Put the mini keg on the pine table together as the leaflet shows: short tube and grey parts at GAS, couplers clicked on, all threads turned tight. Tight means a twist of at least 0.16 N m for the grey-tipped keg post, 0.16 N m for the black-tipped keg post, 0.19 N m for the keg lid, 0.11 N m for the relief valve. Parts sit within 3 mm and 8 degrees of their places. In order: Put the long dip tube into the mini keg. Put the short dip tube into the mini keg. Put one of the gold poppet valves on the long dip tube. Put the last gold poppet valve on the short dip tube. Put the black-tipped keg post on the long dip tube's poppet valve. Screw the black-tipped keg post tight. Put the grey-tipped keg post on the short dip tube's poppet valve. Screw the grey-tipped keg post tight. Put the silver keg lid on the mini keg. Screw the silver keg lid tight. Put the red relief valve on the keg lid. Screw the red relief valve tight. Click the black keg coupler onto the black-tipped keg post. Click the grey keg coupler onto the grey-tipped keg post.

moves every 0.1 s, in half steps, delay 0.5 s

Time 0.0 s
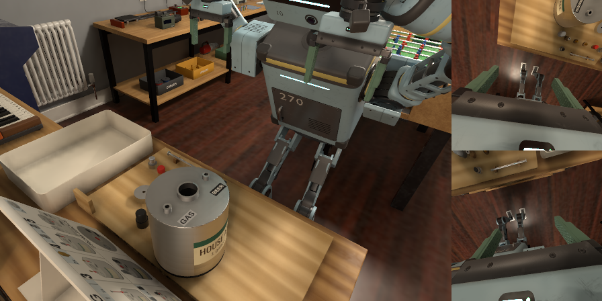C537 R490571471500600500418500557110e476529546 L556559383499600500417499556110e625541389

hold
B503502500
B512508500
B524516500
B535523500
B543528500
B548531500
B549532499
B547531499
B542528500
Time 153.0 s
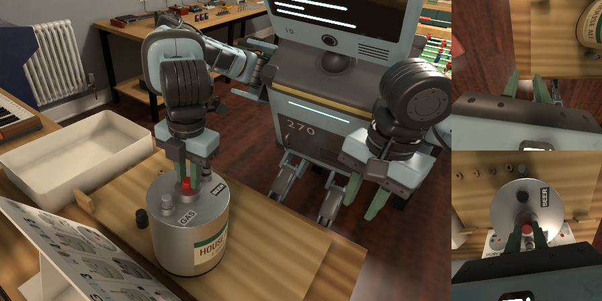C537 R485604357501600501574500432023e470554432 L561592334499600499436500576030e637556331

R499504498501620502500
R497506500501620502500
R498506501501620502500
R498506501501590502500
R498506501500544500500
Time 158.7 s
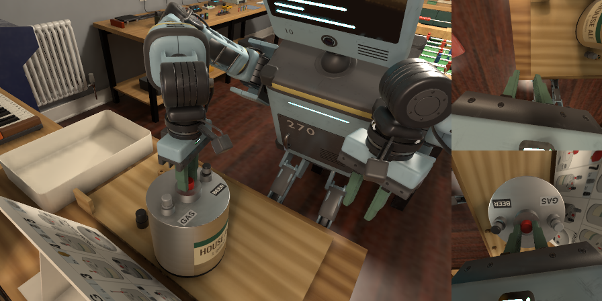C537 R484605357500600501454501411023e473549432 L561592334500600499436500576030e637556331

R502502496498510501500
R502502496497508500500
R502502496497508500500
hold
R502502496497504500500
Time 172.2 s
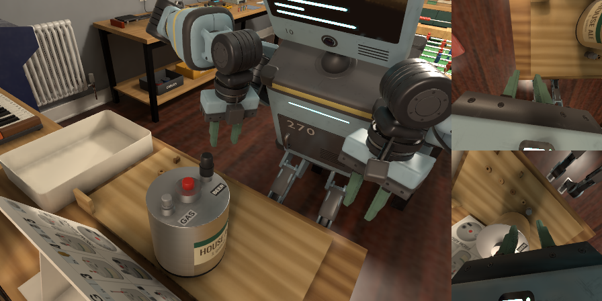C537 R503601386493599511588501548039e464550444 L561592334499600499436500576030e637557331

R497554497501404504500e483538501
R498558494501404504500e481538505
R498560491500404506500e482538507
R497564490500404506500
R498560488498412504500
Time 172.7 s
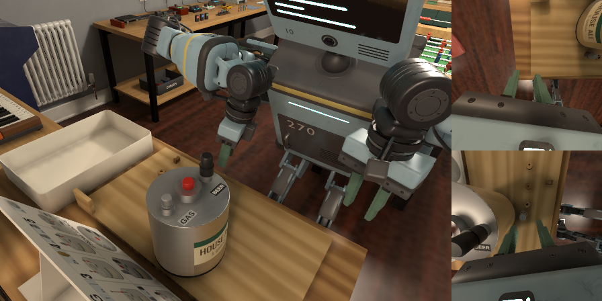C537 R504615387482598503518501598039e461559442 L561592334499600499436500576030e637556331

R499556490497424503500
R499540493497446503500
R499524496498468501500
R500510497500486500500
hold
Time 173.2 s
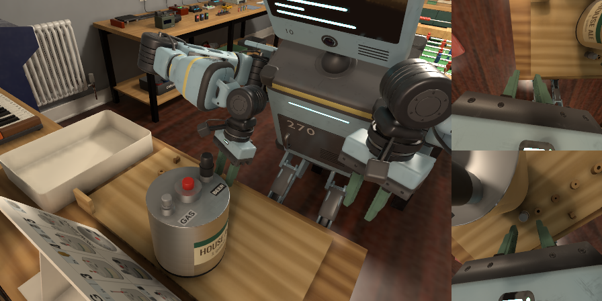C537 R503632385483597485436500577039e455570444 L561592334499600499436500576030e637556331

hold
R498498501500500500500
hold
R500500500
hold
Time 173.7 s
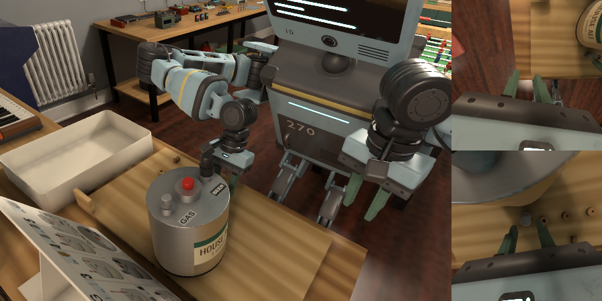C537 R503638384487597479417501556039e453575446 L561592334499600499436500576030e637556331

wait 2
R500516497e503498495
R501532492e504506489
R499540490501500502500e501522486
R497540490e501526486
R496534493e501518492
R498528494
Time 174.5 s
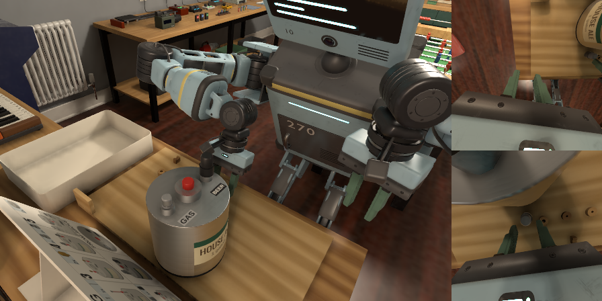C537 R503638384487597479417501556039e453575446 L561592334499600499436500576030e637556331

R497516497
R499504498
hold
R500500500500500500461
hold
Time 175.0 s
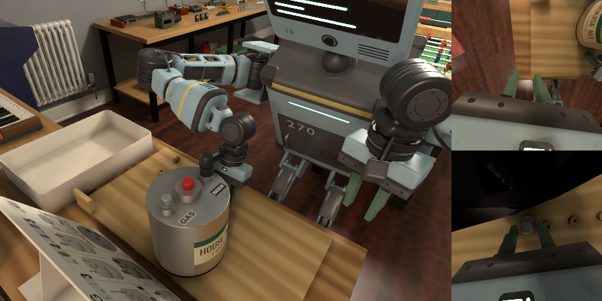C537 R502648382486597480417499556039e454580443 L561592334500600499436500576030e637557331

hold
hold
hold
hold
R501476502
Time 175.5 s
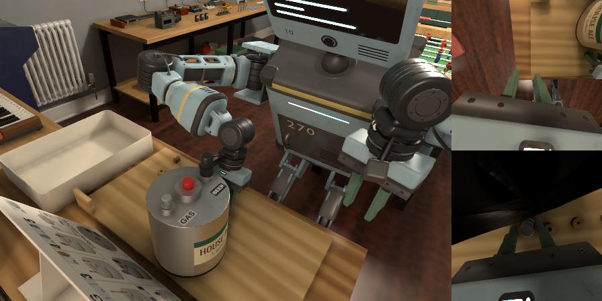C537 R502649382486597480417499556027e454580443 L561592334499600499436500576030e637556331

R501452504
R498430510
R494416515
R490406519500498500500e497452534
R486396520500496500500e499446540
R484392519e501450538
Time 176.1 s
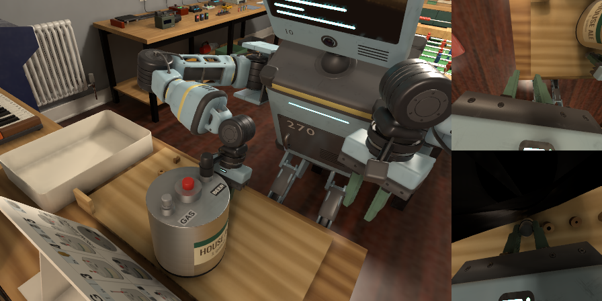C537 R502644382486597480417500556025e454578444 L561592334499600499436500576030e637556331

R482392515502498499500e504454536
R474392506502496499500
R467396491501494502500
R457410468501484502500
R445428444500474500500
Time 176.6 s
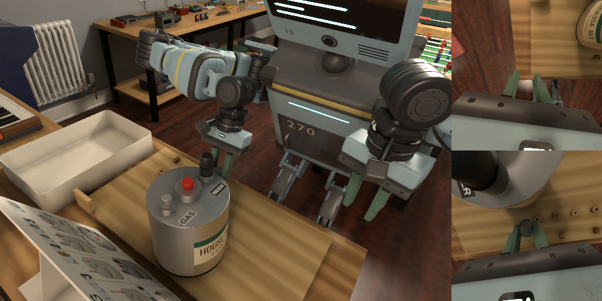C537 R499618386487597479416500555025e453566453 L561592334499600499436500576030e637556331

R440456425500472500500e509496474
R439476413498472501500e513500460
R446488402498474501500e520504444
R455496397498480501500e527508430
R472504395498488501500e538504421
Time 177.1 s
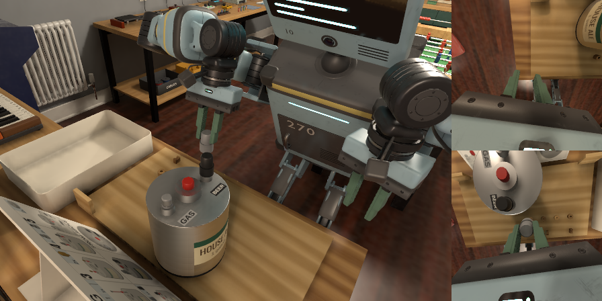C537 R489593381490597479410501544025e455559456 L561592334499600499436500576030e637556331

R487508398
R498516423
R501518449
R501512476
R499504493
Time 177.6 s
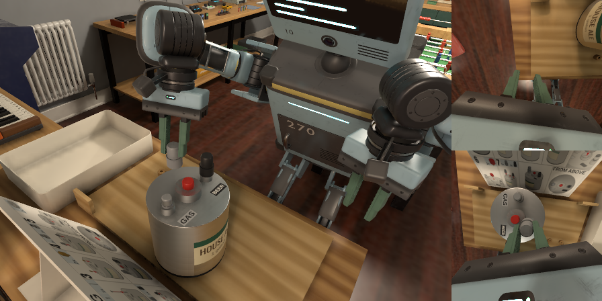C537 R476590356495597477403501525025e462559440 L561592334500600499436500576030e637556331

hold
hold
hold
hold
hold
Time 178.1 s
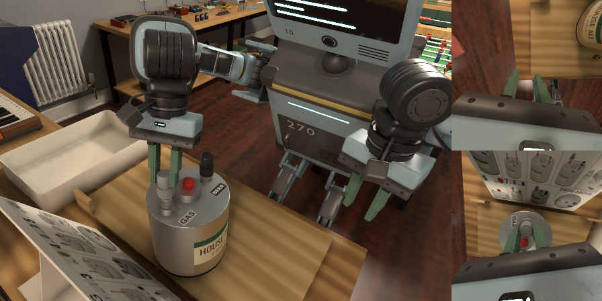C537 R475593344494597476403500525025e467561430 L561592334499600499436500576030e637556331

R502510499
R502518499500506500500
R500518500500530500500
R500510500500558500500
R502508499500570500500
R500506500500574500500
R497506500500574500500
R497508500500568500500
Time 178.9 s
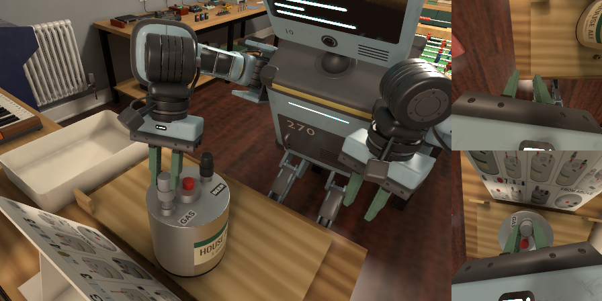C537 R475595344493597477404500529025e467561430 L561592334499600499436500576030e637556331

R500516500500542500500
R500522500498522501500
R500520500500532500500
R500514500499556498500e518496485
R500514500500570500500
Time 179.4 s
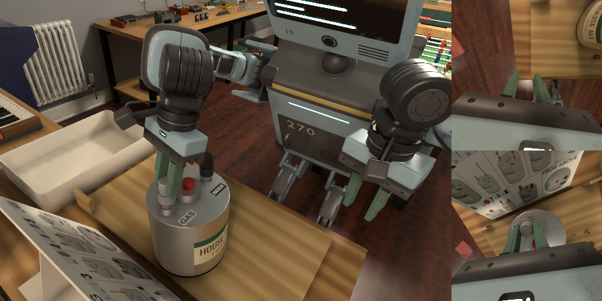C537 R475597344481597486441500581025e472559425 L561592334500600499436500576030e637556331

R499508498500572500500
R499508498499574498500
R500508497499574498500
R500508497499572498500
R500508497500566500500
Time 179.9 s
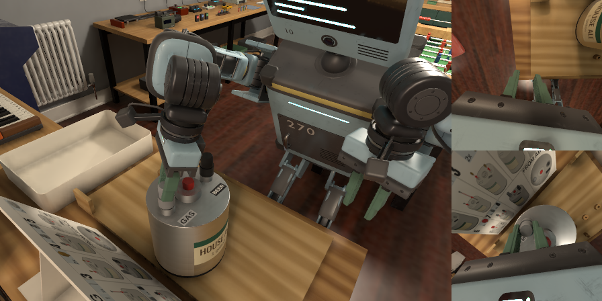C537 R475600344476597494478500598025e476559422 L561592334499600499436500576030e637556331

R500508497500544500500
hold
hold
R500516497
R500526497
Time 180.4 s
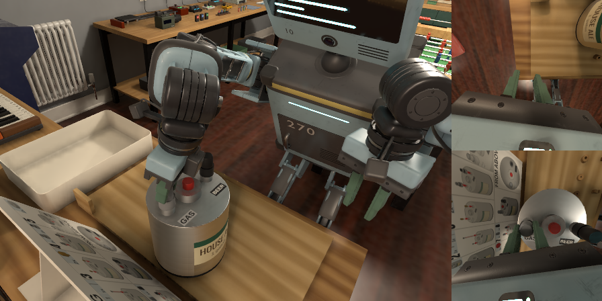C537 R475600345478597511544500590025e485560414 L561592334499600499436500576030e637556331

R499532496
R499538496
R499542496
R499544496
R499546496
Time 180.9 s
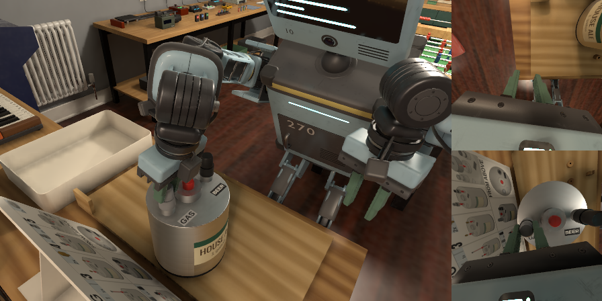C537 R475600345479597514556501583025e486561413 L561591334499600499436500576030e637556331

R499544496
R499530496502498496500
R500516494
R500508494
R499500496
R500498497
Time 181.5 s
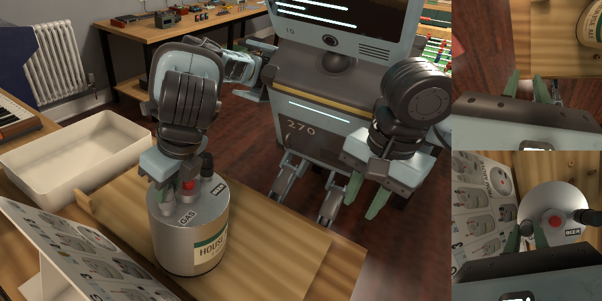C537 R475601345478597513556502583025e485561413 L561592335499600499436500576030e637556331

hold
hold
hold
hold
R500500500500500500500
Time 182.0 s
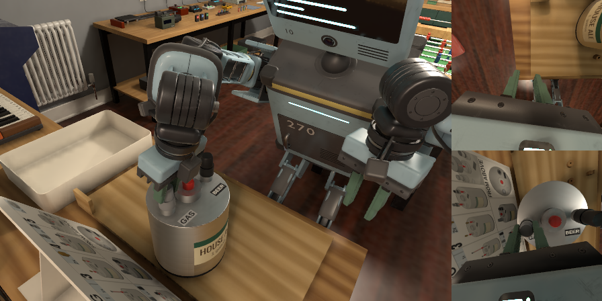C537 R475601345479597514556500583025e486561413 L561592334499600499436500576030e637556331

hold
hold
hold
R502500499500500500517
hold
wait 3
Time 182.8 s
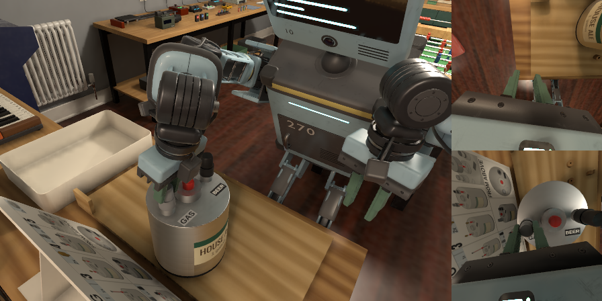C537 R475601345479597514556500583025e485561413 L561592334499600499436500576030e637556331

hold
R499476498499498498500
R496454501
R485454526499494496500
R471470556496488493500
R453480581494484490500
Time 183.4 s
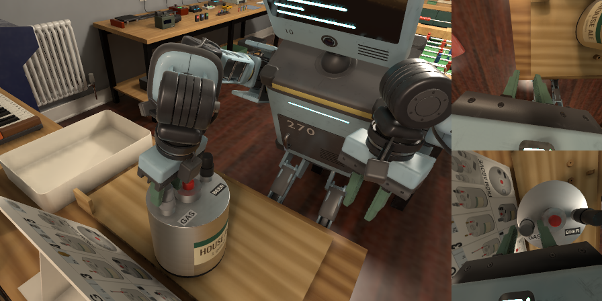C537 R475600345479597514556500583042e486561413 L561592334499600499436500576030e637556331

R446488595494482487500
R446490598494482487500
R448490596495480488500
R449490598497480487500
R448490596497482487500e452512601
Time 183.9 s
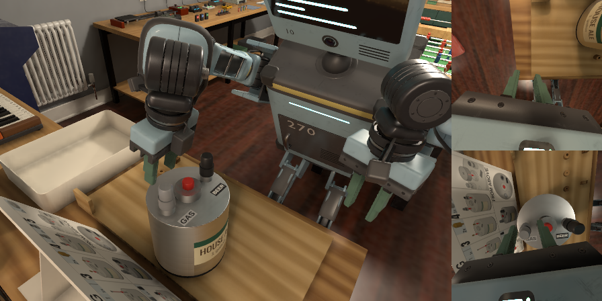C537 R470591355483598509549500587042e475556425 L561592334499600499436500576030e637556331

R450490592497484487500
R454490586498484488500
R468492564499488490500
R478496542500492494500
R488498520500496497500
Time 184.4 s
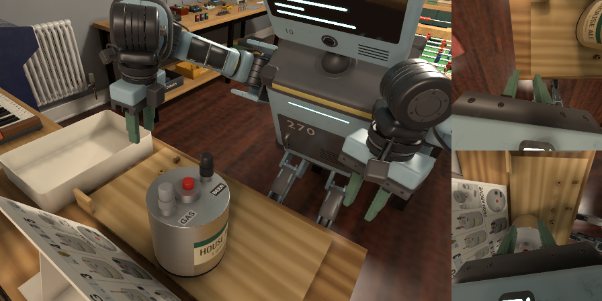C537 R456588381494600502533500594042e456558453 L561592334499600499436500576030e637556331

hold
hold
hold
hold
hold
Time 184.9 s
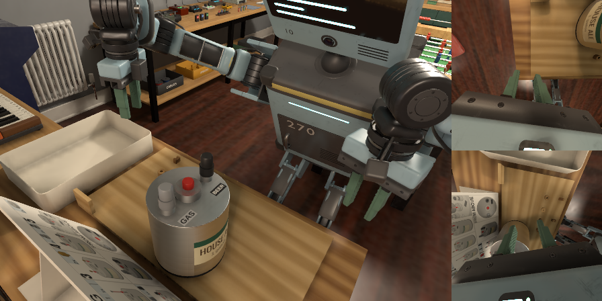C537 R448587396501600500524500597042e451562467 L561592334499600499436500576030e637556331

hold
hold
hold
hold
hold
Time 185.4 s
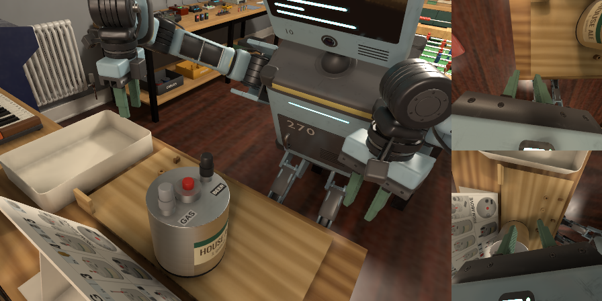C537 R448587396501600500524500597042e451562467 L561592334499600499436500576030e637556331

hold
hold
hold
hold
hold
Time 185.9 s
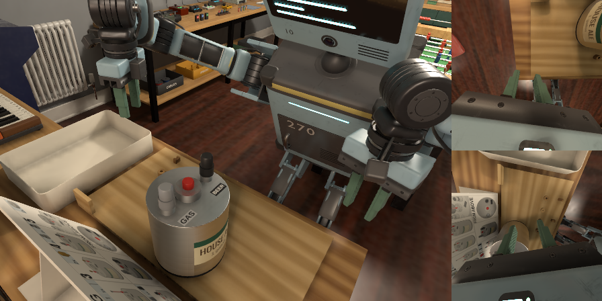C537 R448587396501600500524500597042e451562467 L561592334499600499436500576030e637556331

done
